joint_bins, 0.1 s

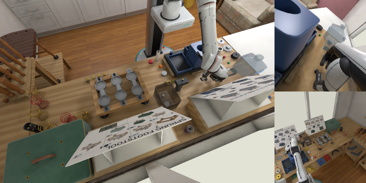R joints 11 55 67 15 84 -142, 707 8 26, -1 1 -100, 0 100 1, 13, tips 25 42 155, 25 91 156, 9 62 106, -14 57 94, -31 56 85. Torso joints 515. Base. Camera 1019 -625 798, -44 13 -89, 33 94 -2

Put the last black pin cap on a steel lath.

128 130 128 130 125 127 24 128 128 128 128 128 128 128 128 128 128 128 128 128 128 128 128 128 128 128
